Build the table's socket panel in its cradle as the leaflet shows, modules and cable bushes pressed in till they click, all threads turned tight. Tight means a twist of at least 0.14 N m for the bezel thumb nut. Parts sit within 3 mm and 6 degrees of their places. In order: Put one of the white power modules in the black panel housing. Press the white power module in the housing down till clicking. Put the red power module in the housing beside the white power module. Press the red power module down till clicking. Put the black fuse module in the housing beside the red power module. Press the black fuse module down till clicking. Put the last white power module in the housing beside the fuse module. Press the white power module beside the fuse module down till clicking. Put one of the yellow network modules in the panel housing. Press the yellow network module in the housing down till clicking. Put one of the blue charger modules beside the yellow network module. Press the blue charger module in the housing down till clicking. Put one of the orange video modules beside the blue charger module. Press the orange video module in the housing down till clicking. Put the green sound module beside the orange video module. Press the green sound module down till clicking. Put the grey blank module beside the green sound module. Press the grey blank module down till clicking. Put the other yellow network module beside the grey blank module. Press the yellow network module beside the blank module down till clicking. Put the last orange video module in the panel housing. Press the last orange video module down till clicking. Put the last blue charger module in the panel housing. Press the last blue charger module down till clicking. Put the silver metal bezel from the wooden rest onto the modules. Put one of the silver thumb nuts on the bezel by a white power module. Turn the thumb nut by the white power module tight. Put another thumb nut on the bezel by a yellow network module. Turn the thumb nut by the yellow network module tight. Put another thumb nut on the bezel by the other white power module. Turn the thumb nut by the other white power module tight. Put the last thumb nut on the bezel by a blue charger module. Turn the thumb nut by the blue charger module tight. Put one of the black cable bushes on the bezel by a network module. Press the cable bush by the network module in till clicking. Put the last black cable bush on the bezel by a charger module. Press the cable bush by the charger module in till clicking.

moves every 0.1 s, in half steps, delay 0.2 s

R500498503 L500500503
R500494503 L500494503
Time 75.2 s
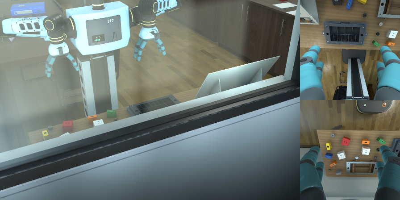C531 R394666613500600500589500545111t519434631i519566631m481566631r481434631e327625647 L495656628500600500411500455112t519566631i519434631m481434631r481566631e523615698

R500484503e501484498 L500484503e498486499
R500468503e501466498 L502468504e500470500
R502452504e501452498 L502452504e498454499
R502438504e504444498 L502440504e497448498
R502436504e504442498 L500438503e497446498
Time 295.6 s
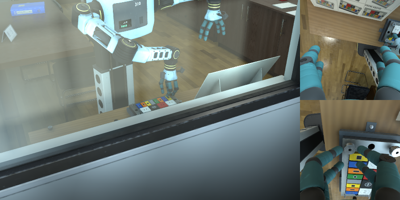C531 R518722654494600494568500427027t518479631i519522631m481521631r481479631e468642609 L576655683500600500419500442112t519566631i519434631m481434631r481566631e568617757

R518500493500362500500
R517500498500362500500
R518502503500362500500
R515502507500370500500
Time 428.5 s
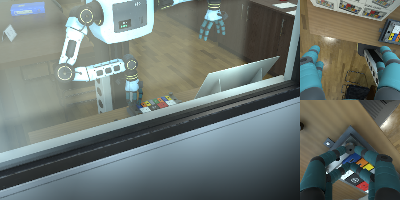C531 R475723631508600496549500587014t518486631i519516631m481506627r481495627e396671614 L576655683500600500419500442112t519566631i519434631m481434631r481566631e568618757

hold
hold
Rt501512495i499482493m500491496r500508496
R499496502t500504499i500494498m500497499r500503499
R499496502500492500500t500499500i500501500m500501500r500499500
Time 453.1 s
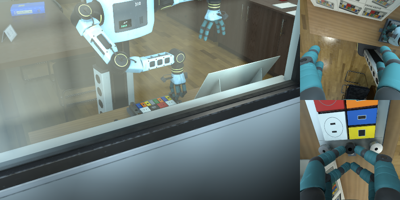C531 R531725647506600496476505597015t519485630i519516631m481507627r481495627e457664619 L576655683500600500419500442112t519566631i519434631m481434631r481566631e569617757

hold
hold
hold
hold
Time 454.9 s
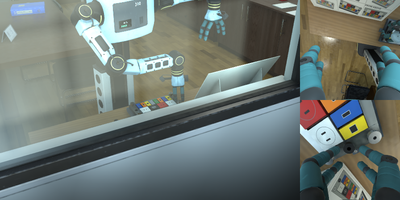C531 R531725646508600502506498600035t518474630i519525631m481524631r481476631e454666619 L576655683500600500419500442112t519566631i519434631m481434631r481566631e569617757

R496492499t500508498i500486496m500486496r500514496
R496478499t500509498i500487496r500513496
R496470515t500498501i500507501m500507501r500493501
R498474536496500499500i500511503m500511503
R498488546i500511503r500488503e517492511
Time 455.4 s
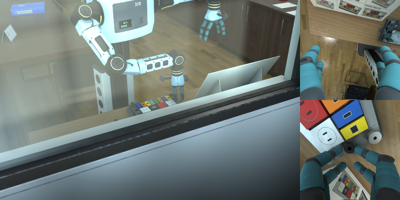C531 R531723646508600501506498600015t518481629i519513628m481512628r481488628e454666618 L576655683500600500419500442112t519566631i519434631m481434631r481566631e569617757

R497504533e515490504
R496514512e508492496
R497520500
R496522499m500501500
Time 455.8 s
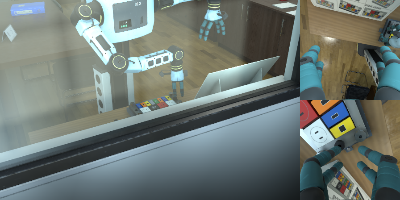C531 R531721652508600499506500600032t518475631i519524631m481524631r481476631e457664619 L576655684500600500419500442112t519566631i519434631m481434631r481566631e569618757

R497524500
R497526500t501499501
hold
hold
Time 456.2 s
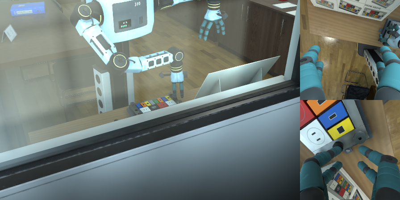C531 R531723652508600498505501600032t518476630i519524631m481524631r481475631e458664620 L575655683500600500419500442112t519566631i519434631m481434631r481566631e569617757

Rt501498503
hold
Rt501497503
R497508498
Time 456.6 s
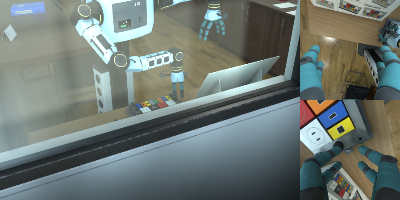C531 R531723652508600497505502600031t518477630i519524631m481525631r481475631e458664620 L575655683500600500419500442112t519566631i519434631m481434631r481566631e569618757

R496484495t502497503
R496468482t502496503
R496462462
R496470462t499500499
R494486475t499502498
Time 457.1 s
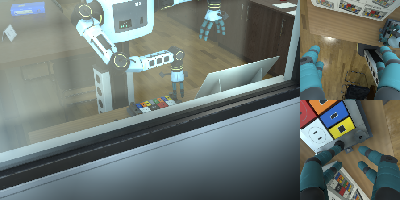C531 R531719649508600499505501600035t520473633i519524631m481525631r481475631e457663617 L576655683500600500419500442112t519566631i519434631m481434631r481566631e569618757

R497494490t499502498
hold
hold
hold
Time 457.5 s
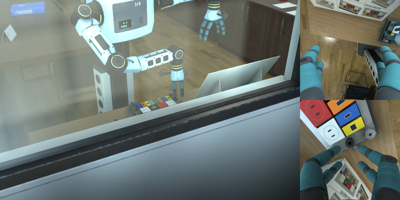C531 R531717646508600500505500600033t519475631i519524631m481525631r481475631e456663615 L576655683500600500419500442112t519566631i519434631m481434631r481566631e568618757

R476494492500488500500t500502499i500496499m500496499r500503499
R452488481500474500500t500506499i500491498m500490498r500509498
R417490467499450502500t500502499i500497499m500496499r500503499
R388496455498430503500t500505499i500492498m500492498r500508498
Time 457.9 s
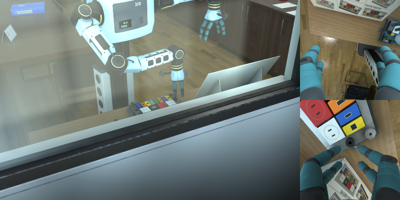C531 R529717645508600500502500600030t519476631i519523631m481523631r481476630e453663612 L576655683500600500419500442112t519566631i519434631m481434631r481566631e569618757

R366504448499416504500t500498501i500504501m500504501r500496501
R355508442499408504500m500505501
R349510440501404506500r500495502
R348510439501402506500
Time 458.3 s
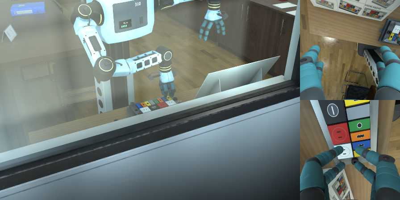C531 R510716637507600502461501592023t519479630i519519630m481518630r481481630e435660598 L576655683500600500419500442112t519566631i519434631m481434631r481566631e568618757

R348510439502402504500
R349510440502402504500
R351512441503402502500
R354516444504404501500
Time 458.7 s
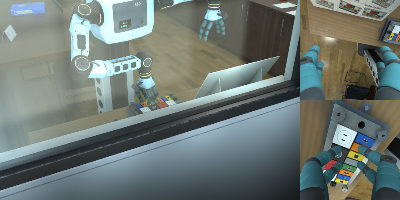C531 R480718625503600505412500547029t519477631i519523631m481523631r481477631e411651589 L576655683500600500419500442112t519566631i519434631m481434631r481566631e568618757

R366524448504412501500
R383536456504424501500
R420546469503448500500
R455550483502472501500
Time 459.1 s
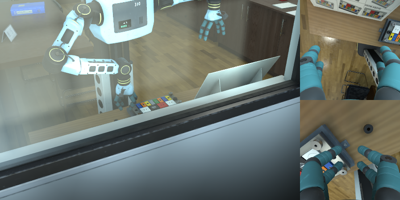C531 R459722617500600508400500500029t519477631i519523631m481523631r481477631e389639590 L575655683500600500419500442112t519566631i519434631m481434631r481566631e568618757

R480536493
hold
R497504500
hold
